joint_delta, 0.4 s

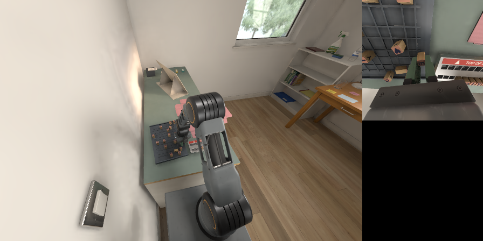R joints -6 39 111 0 30 -10, 482 47 42, 1 0 -100, 29 -96 0, 14. Torso joints 517. Base. Head -11 46. Camera 19 150 746, 68 -14 -72, -20 -98 0

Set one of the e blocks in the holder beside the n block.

R505451508503545529494 B500500500 E500500
